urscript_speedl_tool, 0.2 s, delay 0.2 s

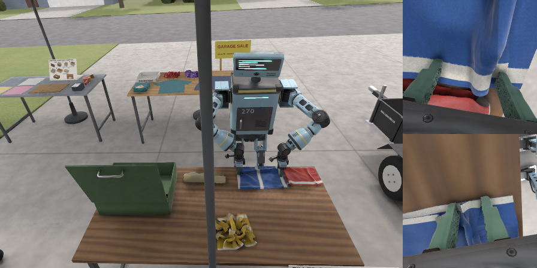R 214 1251 1341, 0 100 1, 4 -1 100, 30. L 516 1250 1325, 1 100 2, 7 -2 100, 70. Base. Camera 1265, -3 56 83, 100 5 0

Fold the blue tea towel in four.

speedl(in_tool([-0.002, 0.007, -0.005, 0.00, 0.00, 0.00]), a=5) # right
rq_move(186) # right
speedl(in_tool([0.000, 0.000, 0.000, 0.00, 0.00, 0.00]), a=5) # left
rq_move(87) # left
set_base([0.000, 0.000, 0.00])
